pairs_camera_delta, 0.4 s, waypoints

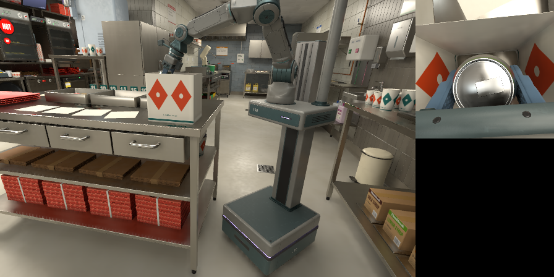R -207 -278 1020, -46 80 39, 21 -33 92, 65. Camera 1171, 2 -94 -34

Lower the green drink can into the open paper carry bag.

position x=-1 y=+78 z=+28 rotation rx=-0.3 ry=-0.4 rz=+0.0 grip=-10
